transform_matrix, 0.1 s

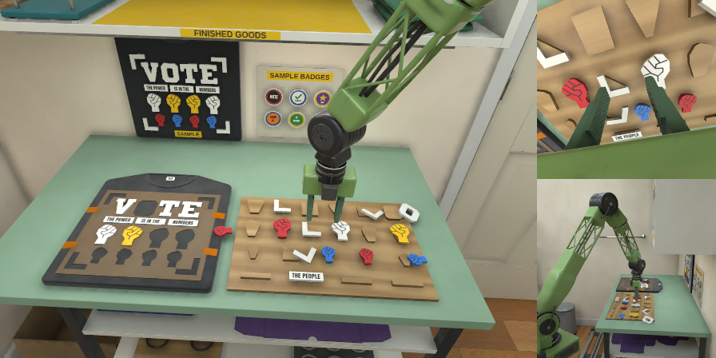R 710 -132 54, 0 0 -100, -88 -48 -1, 53. Base. Camera 487 472 648, 42 -67 -61, -84 -54 2
matrix: 0.479 -0.878 0.004 0.710 -0.878 -0.479 0.003 -0.132 0.000 -0.005 -1.000 0.054; gripper: 0.053
base: 0.000 0.000 0.000

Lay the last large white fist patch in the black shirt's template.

matrix: 0.472 -0.882 -0.001 0.683 -0.882 -0.472 -0.004 -0.151 0.003 0.003 -1.000 0.044
